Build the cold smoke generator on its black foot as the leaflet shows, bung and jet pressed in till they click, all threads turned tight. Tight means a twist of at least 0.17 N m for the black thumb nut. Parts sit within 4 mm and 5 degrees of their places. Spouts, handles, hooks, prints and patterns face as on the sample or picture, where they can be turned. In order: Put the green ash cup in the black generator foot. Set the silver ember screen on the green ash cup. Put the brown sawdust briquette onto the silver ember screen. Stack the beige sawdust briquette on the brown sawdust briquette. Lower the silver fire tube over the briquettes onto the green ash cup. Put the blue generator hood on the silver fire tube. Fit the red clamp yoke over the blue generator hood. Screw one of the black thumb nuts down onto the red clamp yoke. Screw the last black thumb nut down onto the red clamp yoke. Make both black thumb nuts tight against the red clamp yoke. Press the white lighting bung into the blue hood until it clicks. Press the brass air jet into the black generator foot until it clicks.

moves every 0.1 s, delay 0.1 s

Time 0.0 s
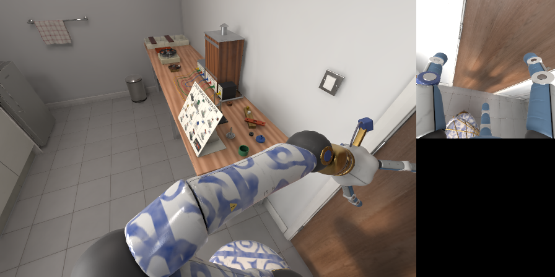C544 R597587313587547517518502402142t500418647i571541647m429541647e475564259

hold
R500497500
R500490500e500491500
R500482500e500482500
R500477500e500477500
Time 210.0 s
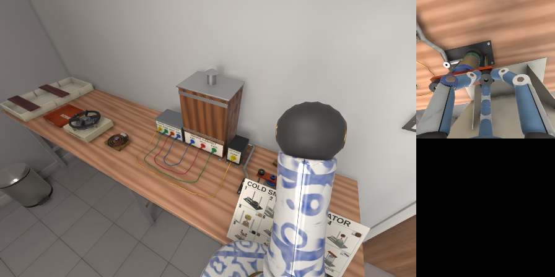C544 R581657353500600501531501405020t500483646i517509646m485510646e539547301

R501499499500521500500
R501499500500522500500i467486477m527479477
R502499500500523500500i465488477m525477478
R503499499499523499500i464490476m523475478
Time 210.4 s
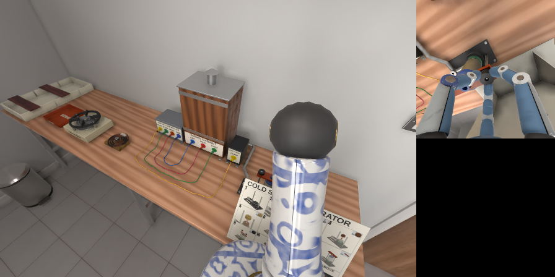C544 R580657353500600501501501400021t500483646i521504646m490513645e537547302

R502499499499523500500i463492476m522473478
R500499499500523500500i466494478m523471477
R500499499500522500500i465496479m521469477
R500499499500521500500t501527484i465499479m520466476
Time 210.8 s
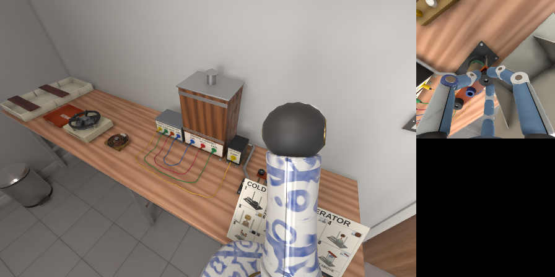C544 R581658353500600501469501405021t500483646i519500644m490516645e534548304

R500499498499518500500t501527484i463501479m520466476
R500498498499511500500
Rt501527484i465505481m520464475
Rt501527484i465506481m520463475
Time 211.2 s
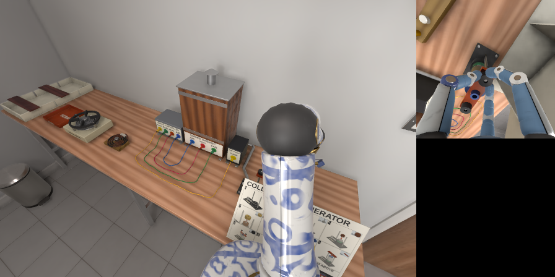C544 R581658353500600500451500413020t500483646i516499644m488516645e533549305

Rt501527483m520462474
Rt501521488i474501486m518469480
Rt500508497i492499497m508491496
Rt500499500i501499500m501500500
Rt500499500i501500500m499501500
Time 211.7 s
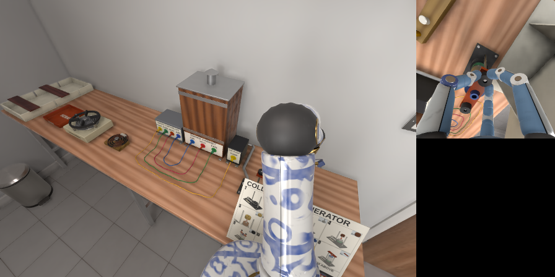C544 R581657353501600500451500413020t500482646i516502644m487516646e532549305

Rt500499500i501501500m498500500
Rt500499499i500502499m497500499
Rt500495499i503505500m494501500
Rt500493499i505508500m492499500
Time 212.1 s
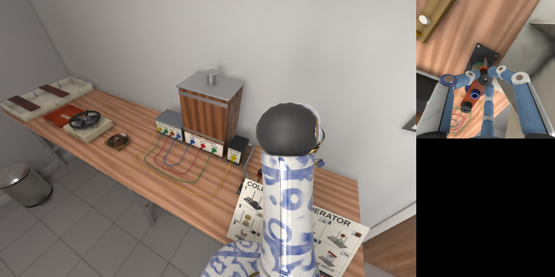C544 R581657353501600500450500413026t500480647i519502645m486517646e532549305

Ri506509502m493498501
R500500500i503508502m495497501
Rt500499501
Ri499502500m499498500
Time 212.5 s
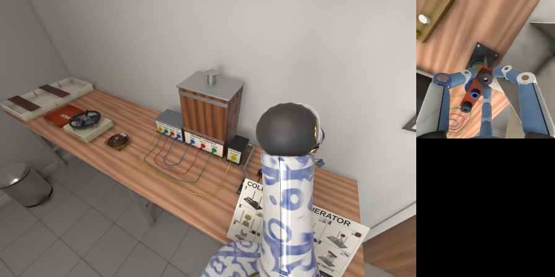C544 R581657353500600500450500413038t500473646i524512646m478515646e532549305

Ri499500500m499499500
hold
hold
R500500500500483500500
R500500500501468500500t500504500i498499500m502499500
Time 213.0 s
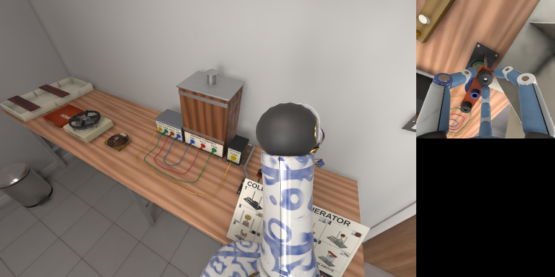C544 R581657353500600500453500412038t500473647i523513646m477514647e532549305

R500500499501476500500t500506500i496498500m504497500
R500499500500491500500t500506500i496498500
Rt500506500i496498500m504497500
Rt500506500i496498500m504498500
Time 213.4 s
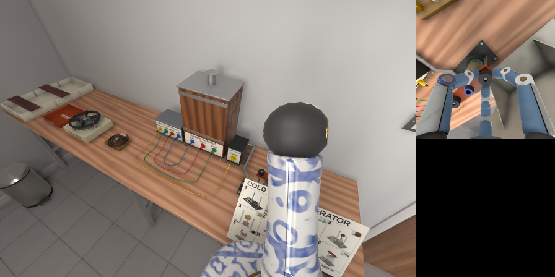C544 R581657353500600500480501402028t500479647i520511646m480511647e535548304

Rt500506500i496498500m504498500
Rt500500499i496498500m504498500
Rt500507497i494496497m506496497
Rt500518491i481489489m519489489
Rt500527485i471483479m529483479
R500500499500501500500t500529483i468482476m531482476
R500500499500506500500
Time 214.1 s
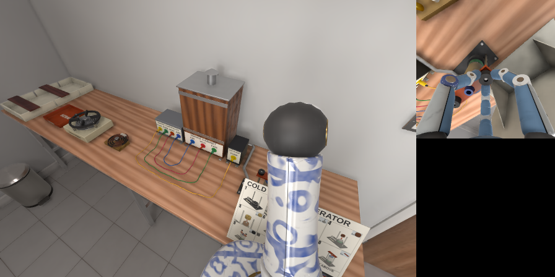C544 R581657353500600501479501402021t500482647i517509646m484509646e535548304

R500499499500511500500
R500499499500514500500
R501499499500515500500i468484476m529480477
R501499499500515500500
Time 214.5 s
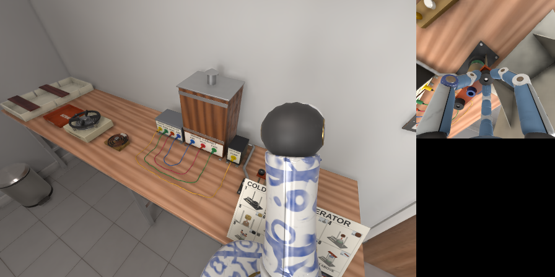C544 R581657353501600501467501406021t500482647i518507646m486511645e534549304

R501499499500514500500i466487476m526478478
R501499499500509500500
Ri465489476m525475477
R500499499i466490477m525474477
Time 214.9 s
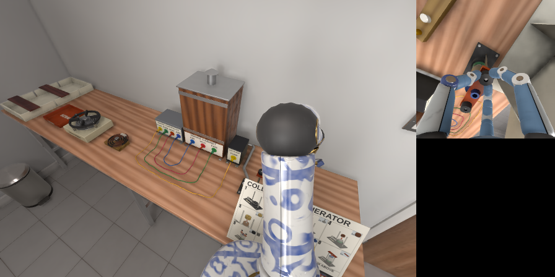C544 R581657353501600501451501413021t500483647i518505645m487513645e532549305

hold
R500499499499501500500t500526484i467492479m523473478
R500499499499505500500t501524486i468494482m520474481
R500499499500508500500t501523487i470496483m518474482
R500499499500509500500t501522488i471497484m517474483
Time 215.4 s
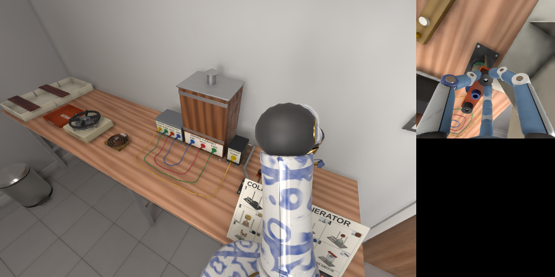C544 R581657353501600500447501415021t500483646i518505645m486513646e532550305

R500499499500509500500t501521489i471498485m517475484
R499499499500507500500i472499486m520481485
Rt501519490i472500486
Rt501519490m520482486
